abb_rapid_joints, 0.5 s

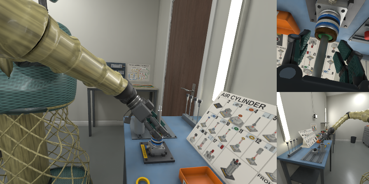R joints 128 73 27 134 28 57 -85, 646 -404 110, 69 -14 -71, 19 98 0, 63. Torso joints 710. Base. Camera 471 -862 376, 16 96 -22, 99 -15 6
MoveAbsJ [128.5,72.8,27.3,133.7,28.3,57.3,-85.2], vmax, fine, tool0;
g_MoveTo 62.9;
Set_torso [709.7];
Set_base [0.0,0.0,0.0];

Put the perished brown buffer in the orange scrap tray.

g_MoveTo 37.9;
